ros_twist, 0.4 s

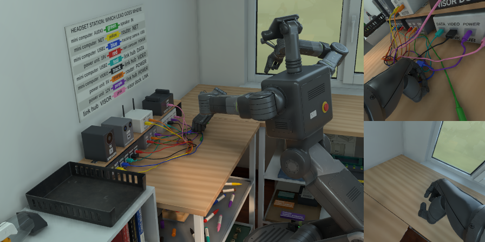R 398 -337 266, 35 21 -91, 52 -85 0, 6, tips 18 32 107, 18 63 107, 7 44 74, -10 40 66, -21 39 59. L 581 6 -5, 17 -2 -98, -12 -99 0, 0, tips 18 -38 106, 19 -51 108, 7 -44 65, -9 -40 58, -21 -41 53. Base. Camera -786 1531 907, 65 -66 -38, -73 -68 -6

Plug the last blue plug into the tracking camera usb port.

right_twist: {linear: {x: 0.000, y: 0.000, z: 0.000}, angular: {x: 0.00, y: 0.00, z: 0.00}}
right_gripper: {position: 0.006}
right_thumb: {thumb_x: 0.000, thumb_y: 0.000, thumb_z: 0.000}
right_index: {index_x: 0.000, index_y: 0.000, index_z: 0.000}
right_middle: {middle_x: 0.000, middle_y: 0.000, middle_z: 0.000}
right_ring: {ring_x: 0.000, ring_y: 0.000, ring_z: 0.000}
right_little: {little_x: 0.000, little_y: 0.000, little_z: 0.000}
left_twist: {linear: {x: -0.081, y: -0.015, z: 0.005}, angular: {x: 0.00, y: 0.00, z: 0.00}}
left_gripper: {position: 0.000}
left_thumb: {thumb_x: -0.002, thumb_y: 0.009, thumb_z: 0.006}
left_index: {index_x: -0.002, index_y: -0.008, index_z: 0.007}
left_middle: {middle_x: 0.000, middle_y: -0.003, middle_z: -0.002}
left_ring: {ring_x: -0.002, ring_y: -0.002, ring_z: -0.001}
left_little: {little_x: -0.001, little_y: -0.003, little_z: -0.002}
cmd_vel: {linear: {x: 0.000, y: 0.000}, angular: {z: 0.000}}
